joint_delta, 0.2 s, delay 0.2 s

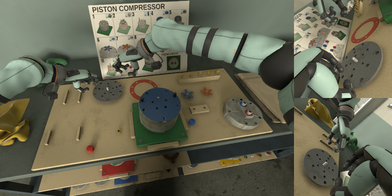R joints 104 36 -83 71 139 -48 -27, 602 74 112, 3 20 -98, 16 97 20, 10, tips 15 24 90, 14 56 92, 5 36 63. L joints 54 68 -36 101 104 -54 -2, 586 214 57, 14 -18 -97, -62 75 -23, 10, tips 15 -23 90, 14 -56 92, 5 -36 62. Torso joints 154. Base. Head -1 37. Camera 208 0 458, 62 -1 -78, -2 -100 1

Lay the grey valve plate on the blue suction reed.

R414304660176528296321499t500500500i499501500m500499500 L498500498497492503507499t500500500i500500500m500500500 B500500500
